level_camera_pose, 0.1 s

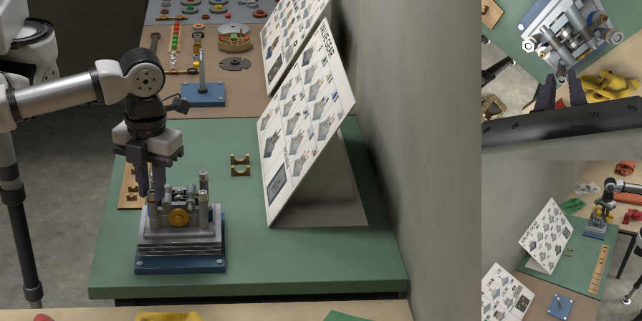R -162 748 1153, 0 100 0, 90 0 -44, 20. Base. Camera 890, -1 51 86, 100 1 0
R460687538500600500590500456020 B500500500

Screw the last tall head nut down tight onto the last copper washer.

R460687538500600500600500505020
